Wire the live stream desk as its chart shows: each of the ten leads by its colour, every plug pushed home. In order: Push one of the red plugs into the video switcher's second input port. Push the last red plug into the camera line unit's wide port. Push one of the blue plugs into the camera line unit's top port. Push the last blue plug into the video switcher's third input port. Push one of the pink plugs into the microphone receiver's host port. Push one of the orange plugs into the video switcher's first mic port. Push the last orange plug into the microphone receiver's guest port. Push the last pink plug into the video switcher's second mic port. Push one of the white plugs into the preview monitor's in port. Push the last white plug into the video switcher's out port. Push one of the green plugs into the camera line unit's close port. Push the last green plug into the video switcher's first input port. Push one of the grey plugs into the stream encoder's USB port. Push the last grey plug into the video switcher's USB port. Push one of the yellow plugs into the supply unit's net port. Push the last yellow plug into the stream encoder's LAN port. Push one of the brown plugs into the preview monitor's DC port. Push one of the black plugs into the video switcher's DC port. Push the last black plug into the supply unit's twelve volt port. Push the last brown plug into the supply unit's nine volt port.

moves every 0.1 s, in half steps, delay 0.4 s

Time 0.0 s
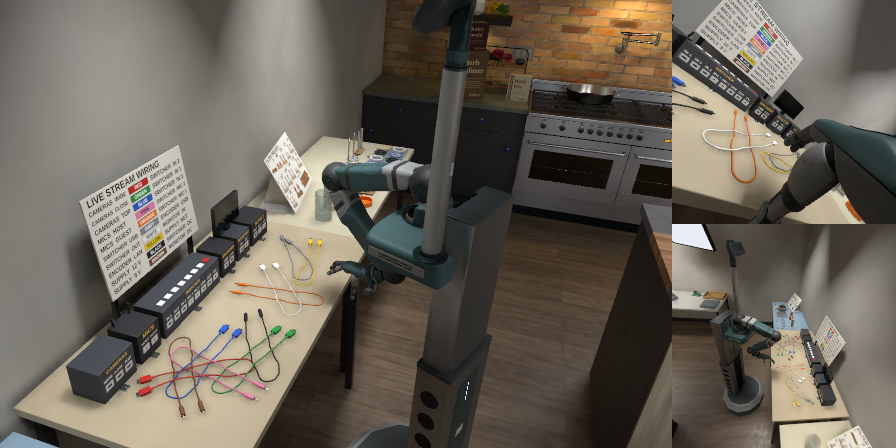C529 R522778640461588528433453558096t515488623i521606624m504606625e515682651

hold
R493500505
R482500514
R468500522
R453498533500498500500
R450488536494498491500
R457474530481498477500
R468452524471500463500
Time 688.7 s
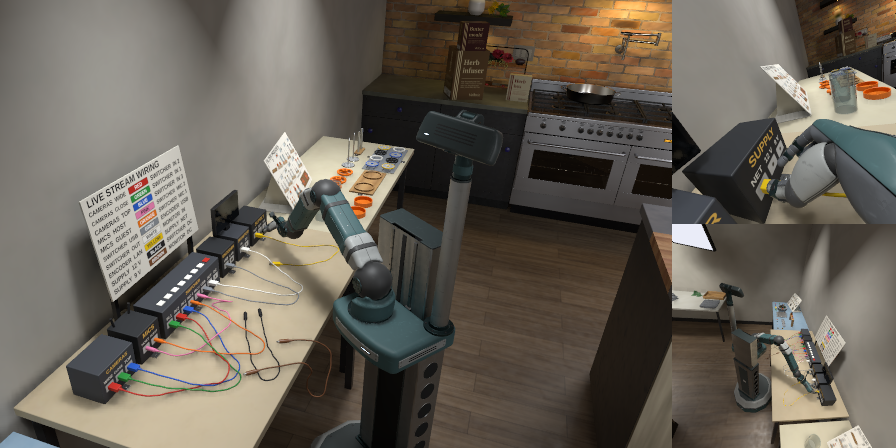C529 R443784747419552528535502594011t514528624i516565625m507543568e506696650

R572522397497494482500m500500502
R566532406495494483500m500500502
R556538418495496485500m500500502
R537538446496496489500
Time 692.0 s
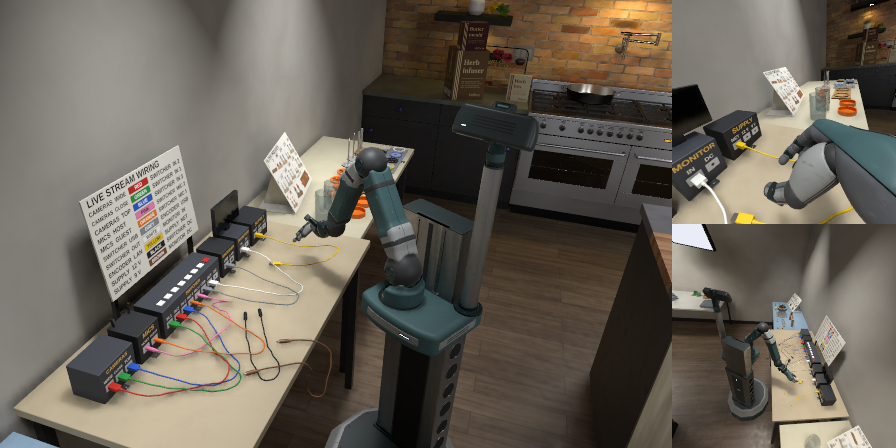C529 R480773712426566512515499599017t515524624i515569625m506543574e542664641

hold
hold
hold
hold
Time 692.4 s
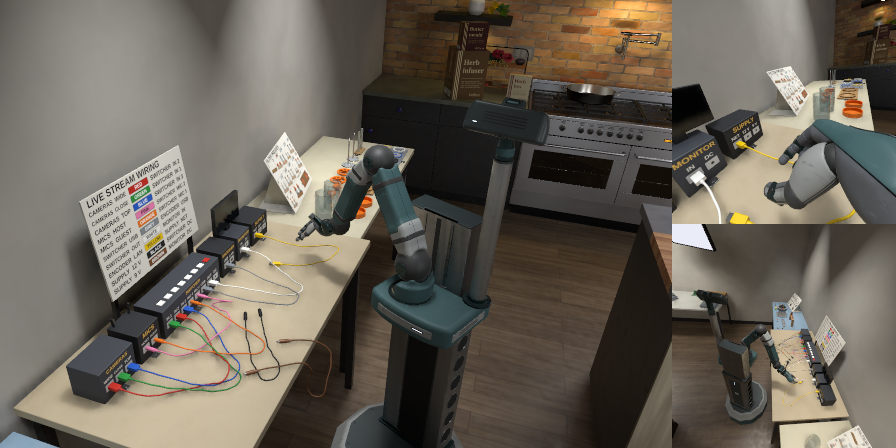C529 R481773713426567509511499599017t515524624i515569625m506543574e546664645

R493520493501500504500 B500500500
R485544485501500508500
R478570478500498512500
R475582476501498514500
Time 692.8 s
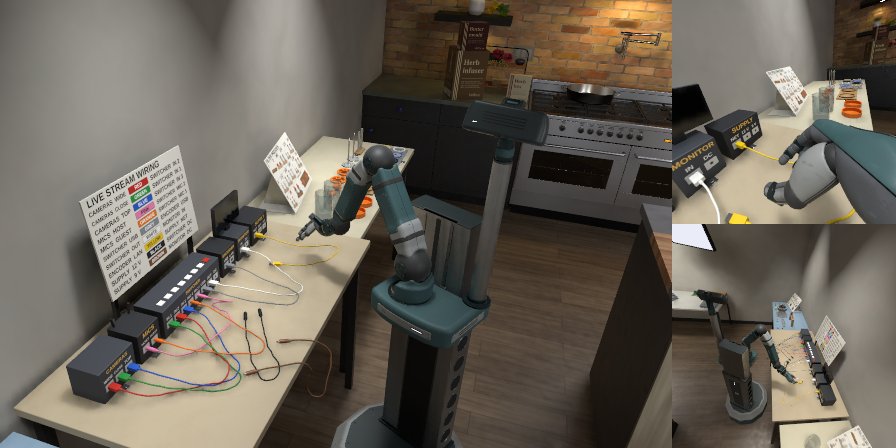C529 R481773713426567509511499599017t515524624i515569625m506543574e546664645

R483568483500498512500
R492544489
R497520494500500502500
hold
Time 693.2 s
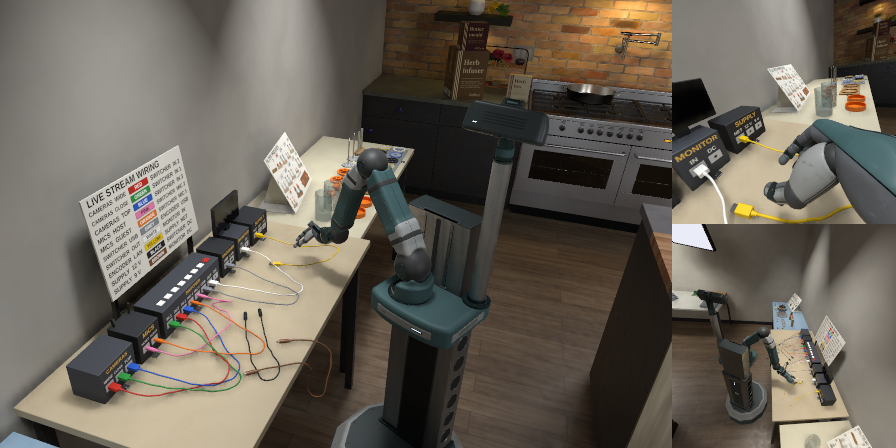C529 R479781710423563509511499599017t515524624i515569625m506543574e540670650

hold
R500500500
R496502501500500500500
R474512503500496500500
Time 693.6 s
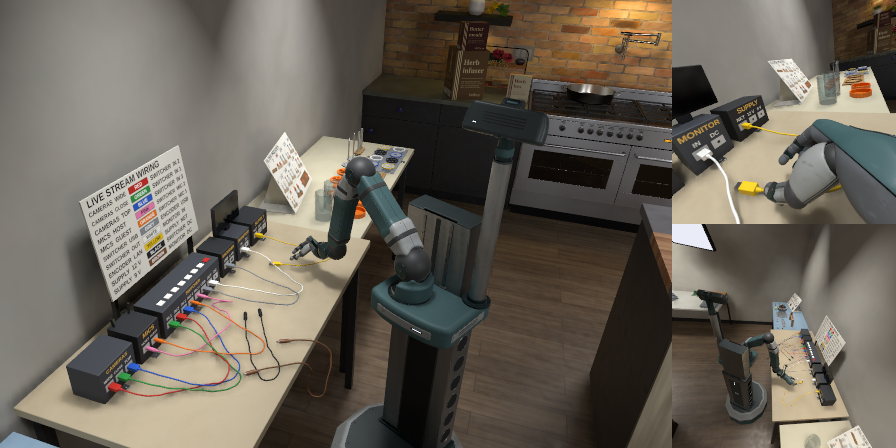C529 R476792708419558509510499599017t515524624i515569625m506543574e533679656

R450524503500492498500
R438536504499490496500
R442542503500492498500
R462534501500494500500
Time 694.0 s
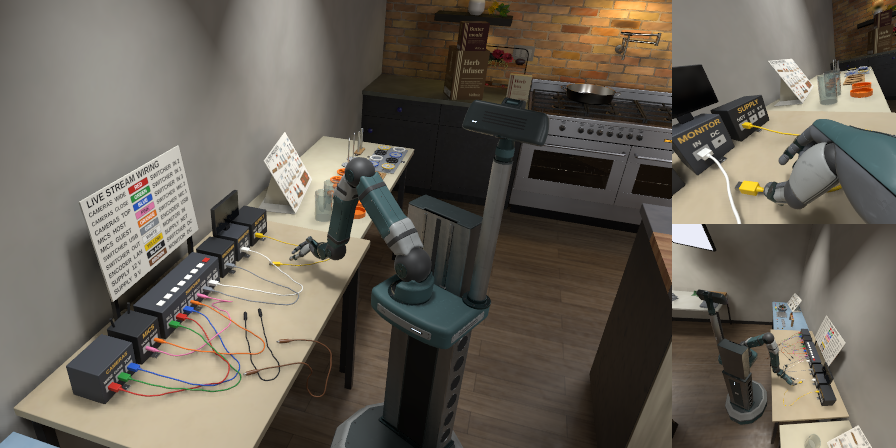C529 R475792708419558508510499600017t515524624i515569625m506543574e533679656

R484524499
hold
R500504500
hold
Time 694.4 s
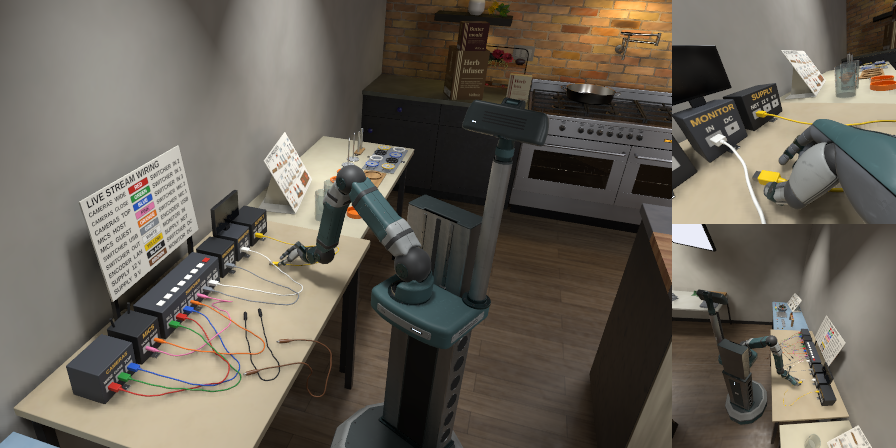C529 R462800709420560503503500600017t515524624i515569625m506543574e526687658

hold
Rt499505500i500495500
hold
Rt499505500i500494500
Rt499505500i500494500
Rt499505500i500494500
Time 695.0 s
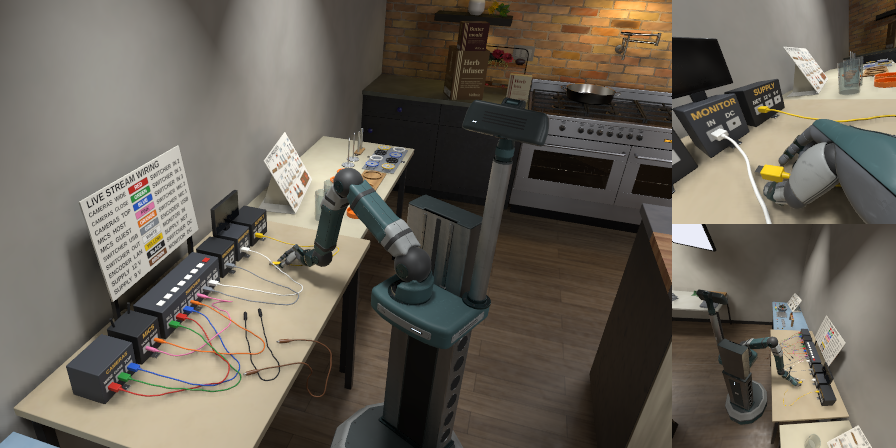C529 R461802708420560503503500600017t516524624i515569625m506543574e524690659

Ri500494500
Rt499505500i501494500
Rt499502499i500497499
Rt500511497i502489496m500500499
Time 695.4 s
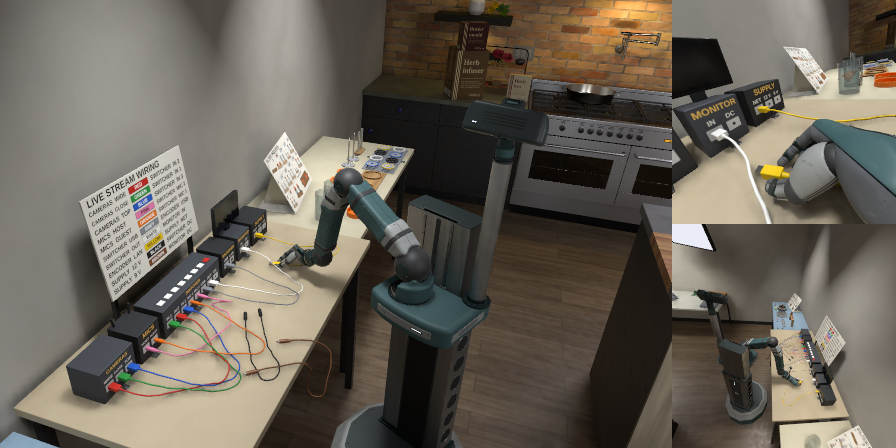C529 R461802708420560503503500600010t516529625i515564626m506543574e524690659

Rt501521492i503480491m500500497
Rt501517494i503485494
Rt500513496i502489496m500500497
Rm500500497
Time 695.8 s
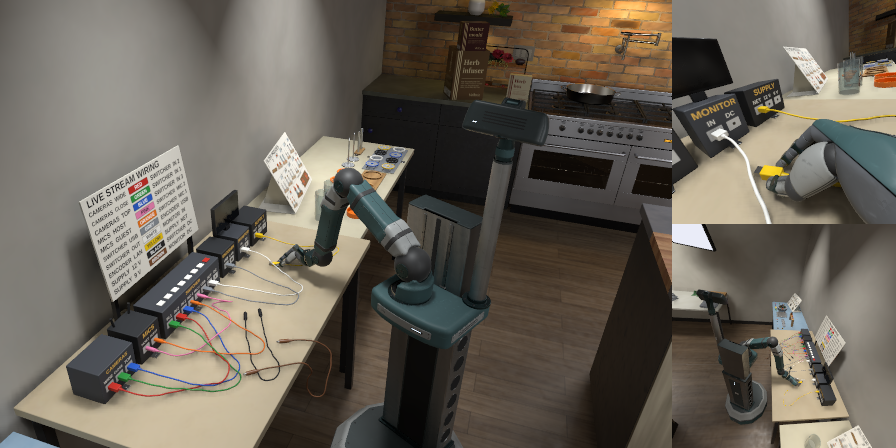C529 R461802708420560503503500600005t516531625i516559626m506543574e524690659

Rm500500497
Rt500512496m500500497
hold
Rm500500497
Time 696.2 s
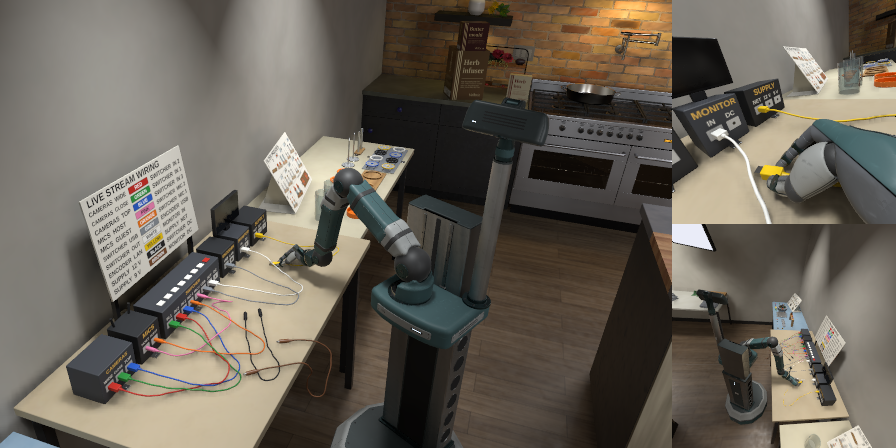C529 R461802708420560503503500600003t516533624i516558625m506543571e524690659

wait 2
R500484500m500500497
R500464500
R500436500
R500412500m500501499
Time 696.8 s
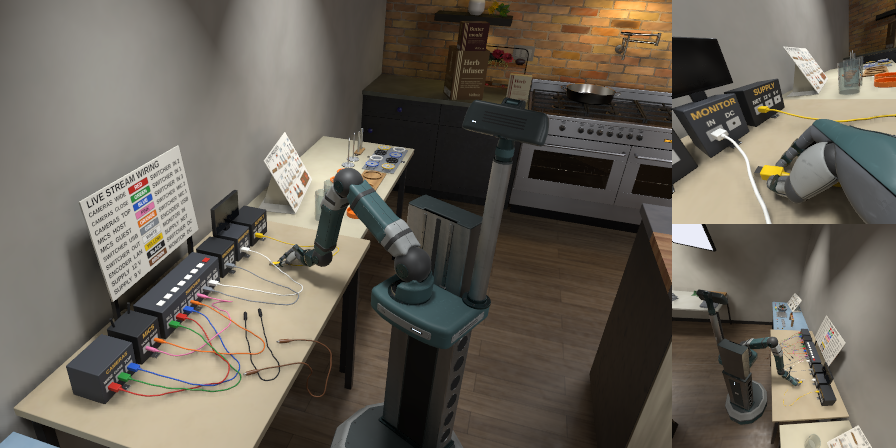C529 R461802708420560503503500600003t516533624i516558625m506544566e524690659

R500388498
R500376498
R500390498t502513496i502487495
R498420498t502512497i502488496
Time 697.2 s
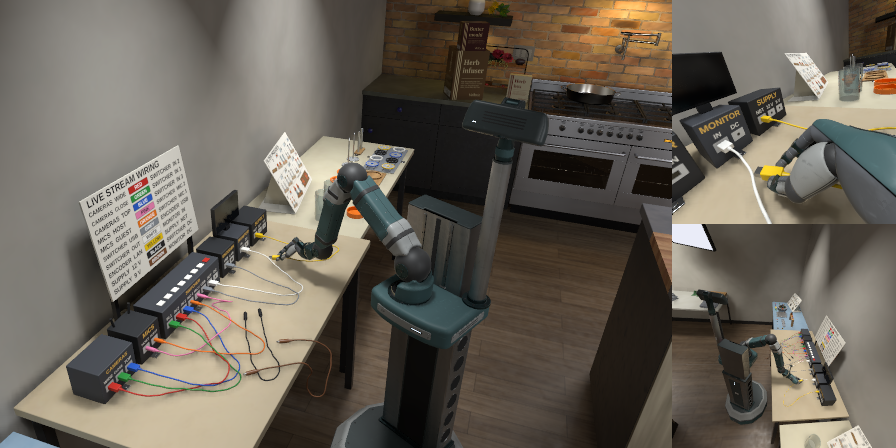C529 R461792709420560503503500600003t515533624i516558625m506544563e527684656

R496458501
Ri502489496
hold
hold
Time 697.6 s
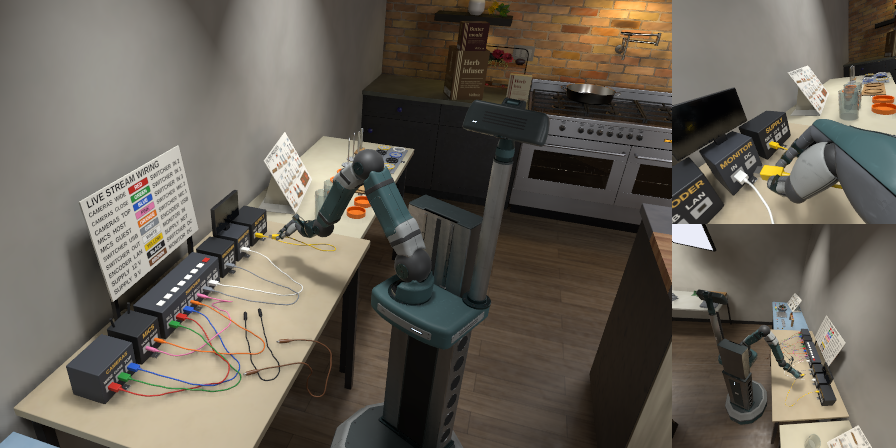C529 R462769708420559503503499600004t516533624i516558625m506545563e538668645

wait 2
B503500504
B512500516
B524501534
R497500494 B536502550
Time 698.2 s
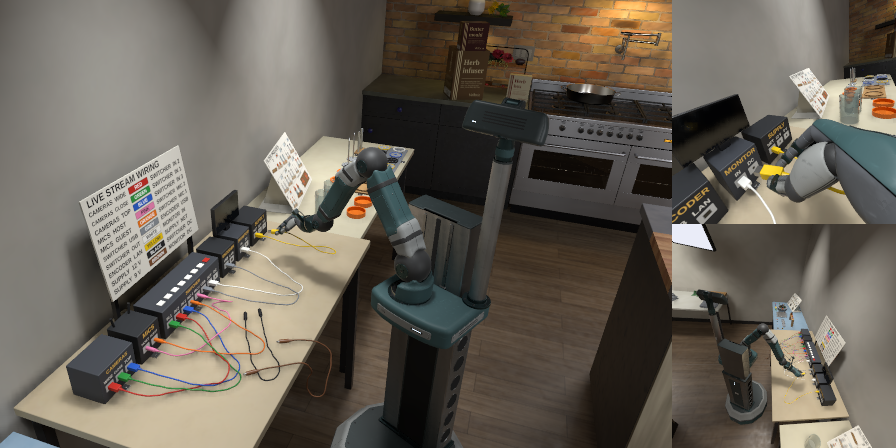C529 R461765708420560502503500600004t516533624i516558625m506545563e541665642

R497500494 B543502559
B547503564
B548503566
B544503560
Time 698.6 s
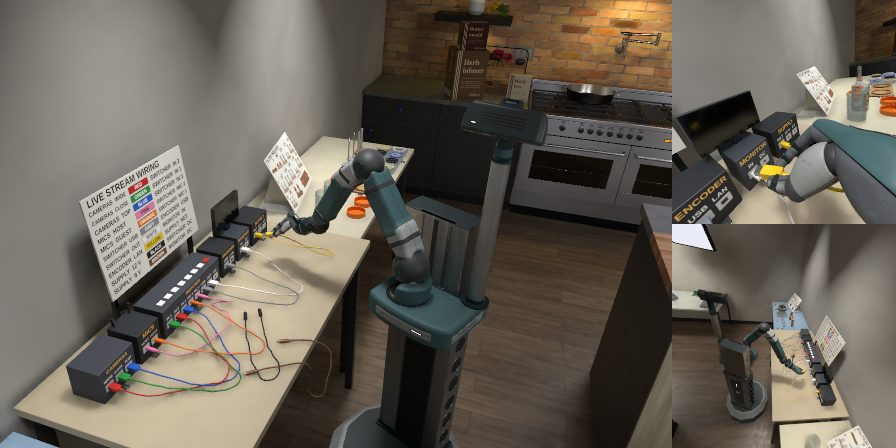C529 R454765699420559498498500600004t516533624i516559625m506545563e536665636

B536502548
B526501533
B513500516
R503500504 B506500500
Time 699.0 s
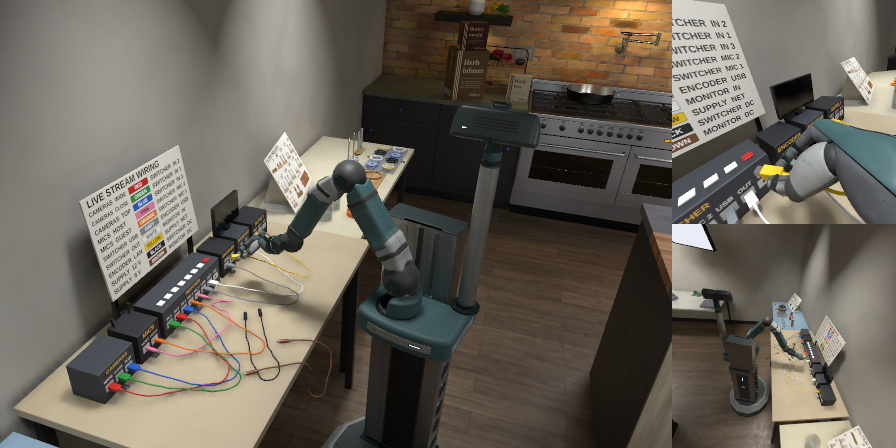C529 R428766656421559483479500598004t516533624i516559625m506545563e521665611

B509500486
B517500472
R497500494 B526499459
B533499447
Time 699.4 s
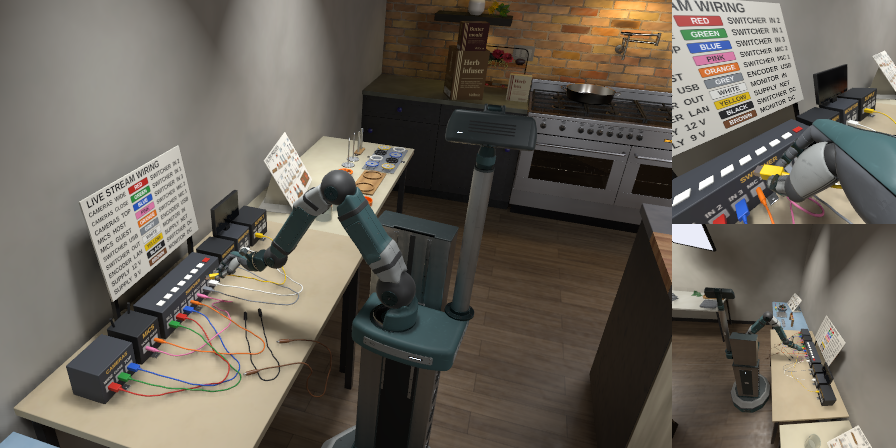C529 R417766630424560475469499595004t516533624i516559625m506545563e515665595

R500500502 B539498438
B543497431
R500500502 B547497426
B549497424
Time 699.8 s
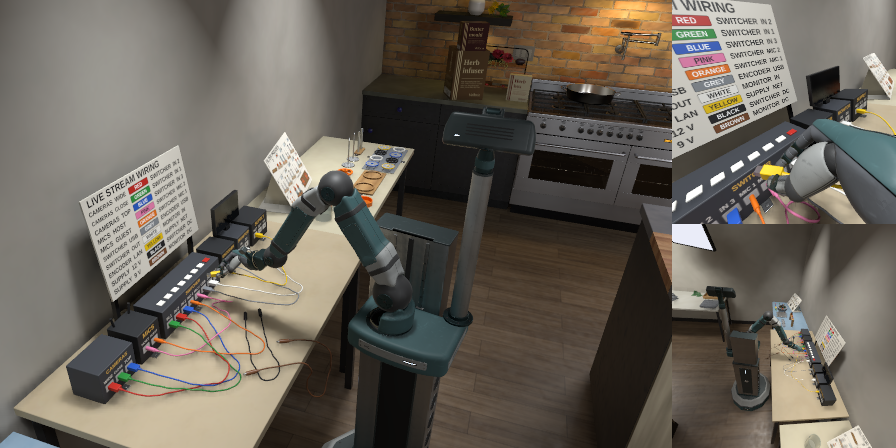C529 R418765635422560481476500597004t516533624i516559625m506545563e513665593

B549497424
B547497426
B544497431
R500500500 B539497438
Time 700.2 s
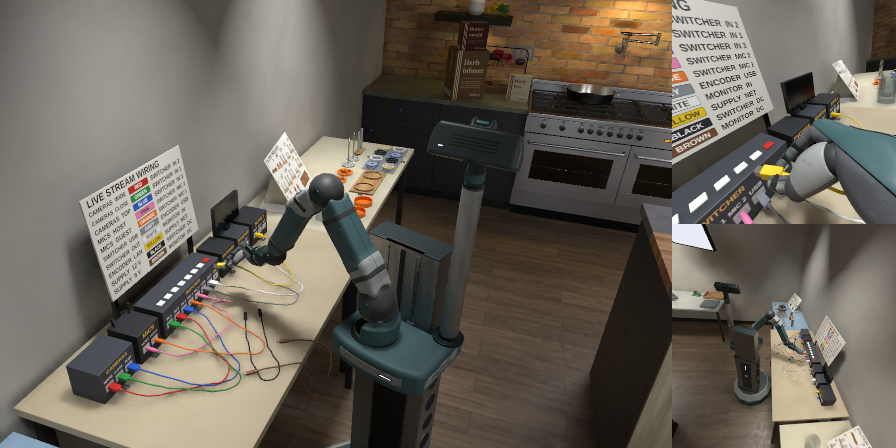C529 R422765648420560497496500600004t516533624i516559625m506545563e506665588

B534498448
B526499461
R500500500 B518499473
B510499484
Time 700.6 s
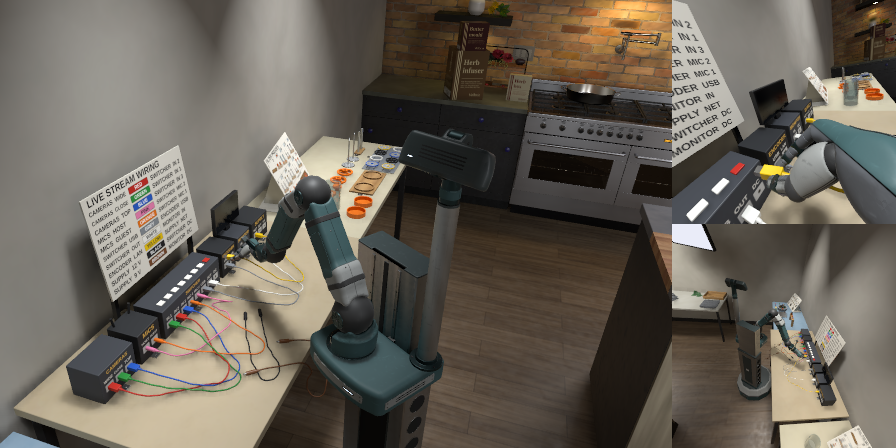C529 R428765661421560515518499598004t516533624i516559625m506545563e497665583

R500500500
hold
hold
Rt502512496
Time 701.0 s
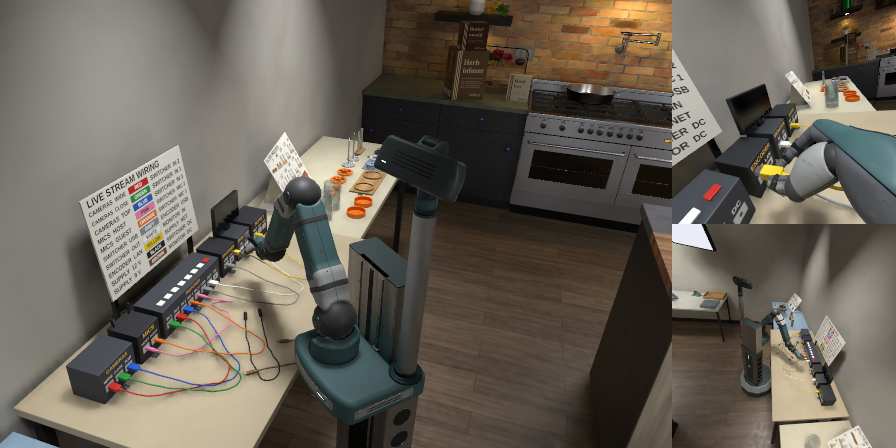C529 R433766668424560525530499595004t516533624i516559625m506545563e491665582

hold
hold
R501512518500502500500
R499526541500504498500
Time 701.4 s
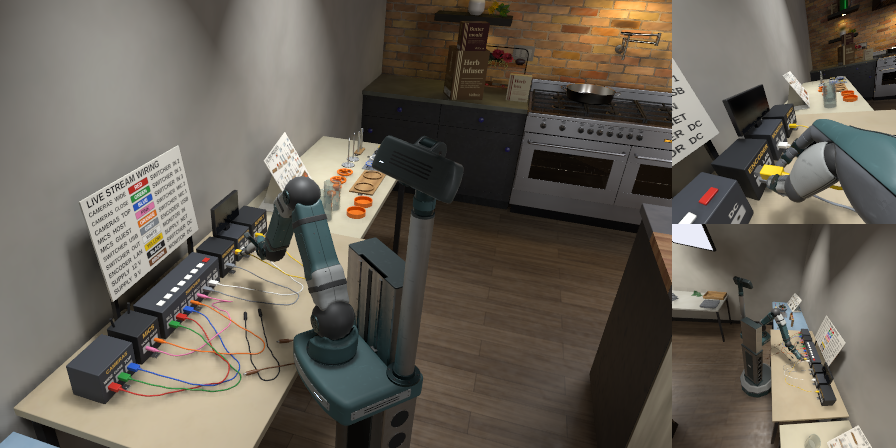C529 R433766668424560525531500595004t516533624i516559625m506545563e490665582

R501546569498506498500
R502560589498508498500t502513496i502487496
R503566591498508498500t502516495i502485494
R501566583500506498500t502518494i503482493
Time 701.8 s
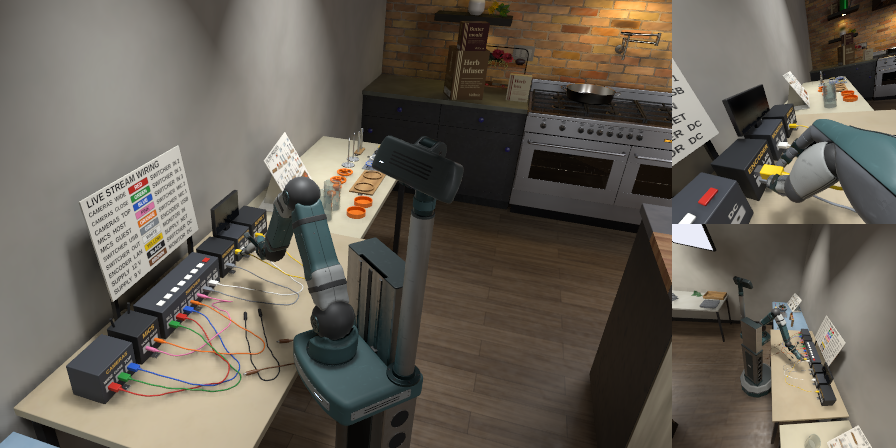C529 R433766669424559526532500595004t517533624i516559625m506545563e490666583

R495566560t502521492i503479491
R491562536t502523491i504477490
R491548518500500500500t503526489i505475488
R493532507
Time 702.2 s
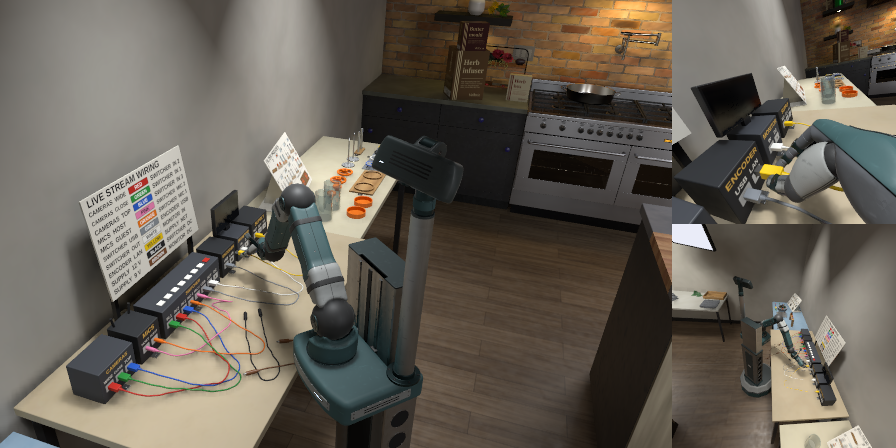C529 R433778686426561528536501593003t517533624i516559625m506545563e486678596

R496516501t502522491i503477490
Rt501515495i502485494m500501499
Rt500510497i501488496
hold
